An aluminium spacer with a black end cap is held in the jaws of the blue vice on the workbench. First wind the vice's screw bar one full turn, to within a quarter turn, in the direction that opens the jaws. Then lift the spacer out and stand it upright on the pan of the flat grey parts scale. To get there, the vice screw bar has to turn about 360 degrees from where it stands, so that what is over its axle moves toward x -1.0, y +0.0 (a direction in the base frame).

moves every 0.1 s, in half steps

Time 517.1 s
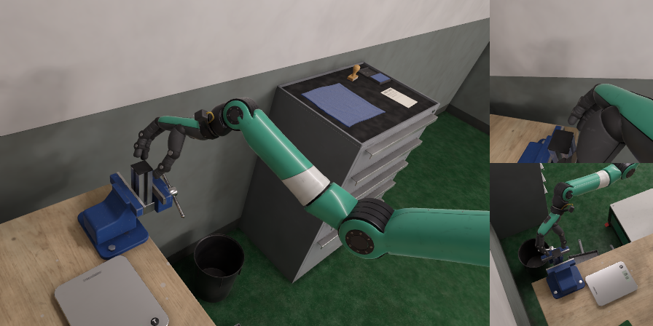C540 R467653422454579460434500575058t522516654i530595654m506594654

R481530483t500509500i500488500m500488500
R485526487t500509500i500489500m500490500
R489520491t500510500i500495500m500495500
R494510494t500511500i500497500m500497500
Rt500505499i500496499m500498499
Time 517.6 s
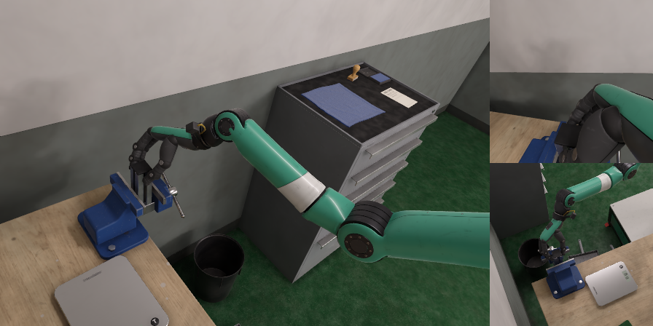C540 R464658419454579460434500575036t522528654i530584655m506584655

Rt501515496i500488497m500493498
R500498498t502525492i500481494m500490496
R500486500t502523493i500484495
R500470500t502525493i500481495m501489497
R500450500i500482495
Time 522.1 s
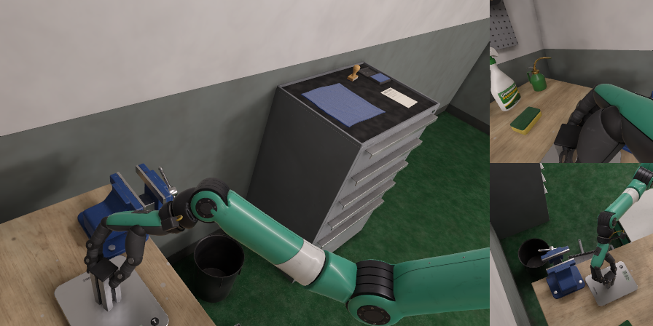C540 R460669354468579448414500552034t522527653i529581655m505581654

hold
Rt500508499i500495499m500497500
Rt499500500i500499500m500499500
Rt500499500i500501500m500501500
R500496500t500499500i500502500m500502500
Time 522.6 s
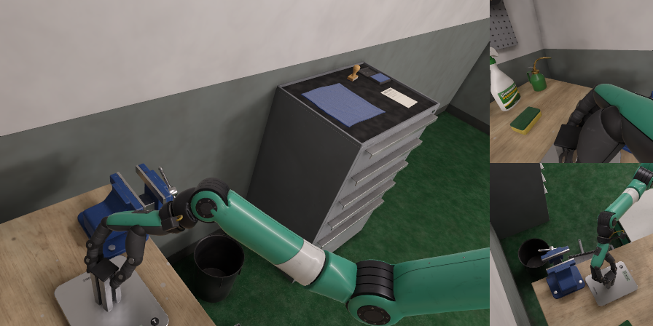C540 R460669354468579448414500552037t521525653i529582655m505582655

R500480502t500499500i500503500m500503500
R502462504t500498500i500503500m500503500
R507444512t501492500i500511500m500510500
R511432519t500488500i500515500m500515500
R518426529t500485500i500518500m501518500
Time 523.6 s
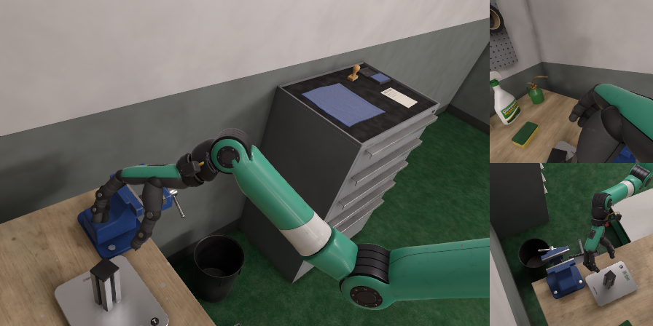C540 R465644363468579448414500552075t521510653i529605655m506606655

hold
hold
hold
hold
hold
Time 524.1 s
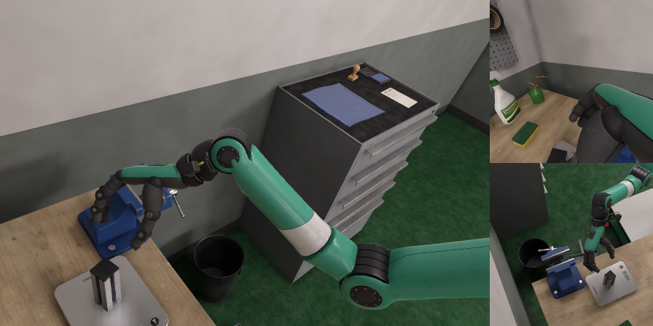C540 R465644363468579448414500552075t521510653i529605655m506606655

hold
hold
hold
hold
hold
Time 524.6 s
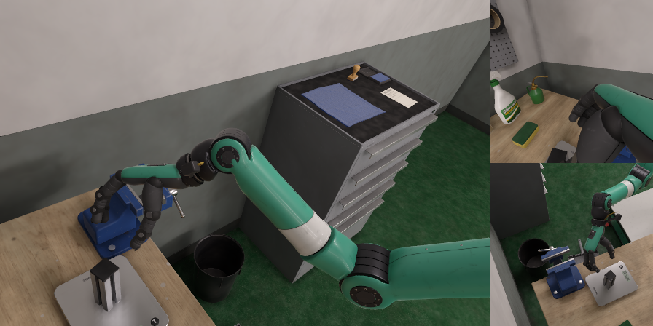C540 R465644363468579448414500552075t521510653i529605655m506606655

done
